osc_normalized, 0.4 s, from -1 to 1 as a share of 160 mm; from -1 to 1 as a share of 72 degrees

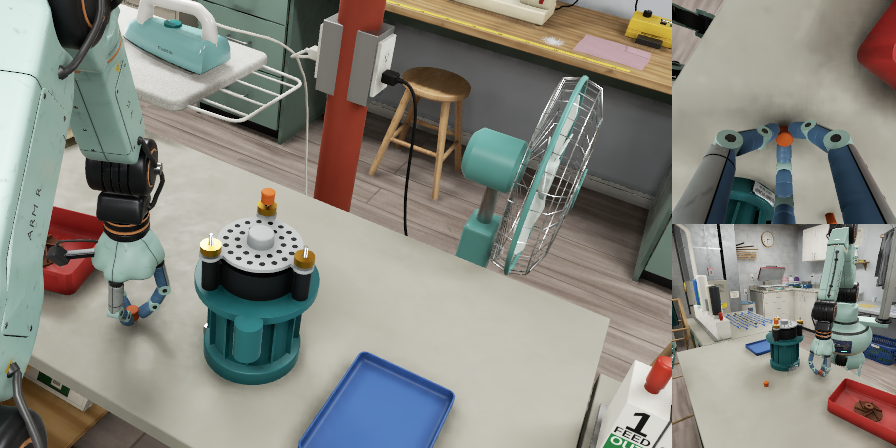R 432 9 23, 1 0 -100, 99 -17 1, 13, tips 0 -14 146, 13 7 146, -12 7 146. Base. Camera -286 -227 733, 82 -4 -58, 4 -99 13

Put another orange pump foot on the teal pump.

[0.000, 0.006, 0.444, 0.000, 0.000, 0.000, 1.00, 0.000, 0.000, 0.000, 0.000, 0.000, 0.000, 0.000, 0.000, 0.000, 0.000, 0.000, 0.000]
